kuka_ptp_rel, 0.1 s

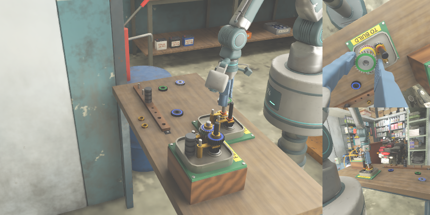R joints -26 28 118 4 30 54, 467 223 926, 5 7 -100, 52 85 9, 52. Torso joints 196. Base. Camera 846 1301 1567, -11 -85 -51, -99 13 0

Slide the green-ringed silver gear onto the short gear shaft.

PTP_REL {A1 0.26, A2 0.38, A3 0.24, A4 0.97, A5 -0.85, A6 -1.11}
GRIP(42.7)
